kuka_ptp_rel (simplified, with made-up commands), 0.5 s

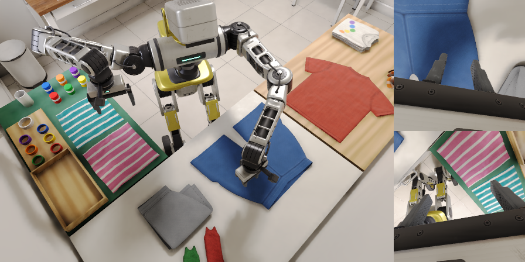R joints 19 118 16 126 -47 100 -141, 250 -317 325, 0 0 -100, 0 -100 0, 110. L joints 95 11 -104 57 95 -82 64, 578 88 106, 7 7 -99, 33 -94 -4, 45. Torso joints 334. Base. Camera 864 -177 1061, -50 12 -86, 29 96 -3

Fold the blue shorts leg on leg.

R: PTP_REL {A1 0.05, A2 -0.06, A3 -0.06, A4 0.06, A5 -0.05, A6 -0.01, A7 0.03}
L: PTP_REL {A1 -4.10, A2 -0.57, A3 -2.49, A4 -7.45, A5 -8.80, A6 10.06, A7 1.73}
L: GRIP(35.4)
